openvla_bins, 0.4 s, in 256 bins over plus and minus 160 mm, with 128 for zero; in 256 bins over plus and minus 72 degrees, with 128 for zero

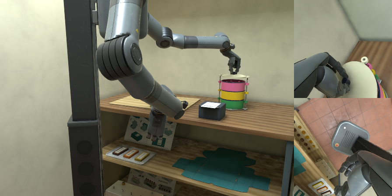R 51 129 1088, 1 15 99, -23 96 -14, 35, tips 17 21 124, 26 72 125, 6 73 124, -15 73 121. L 529 -160 1545, 2 98 20, -86 12 -49, 3, tips 16 -32 123, 24 -58 125, 6 -45 63, -13 -42 57. Base. Camera 1244, -1 -98 -21

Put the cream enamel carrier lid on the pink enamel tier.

128 128 128 128 128 128 92 128 128 128 128 128 128 128 128 128 128 128 128 128 141 132 129 128 129 1 128 128 128 128 128 128 128 128 128 128 128 128 128 128 128
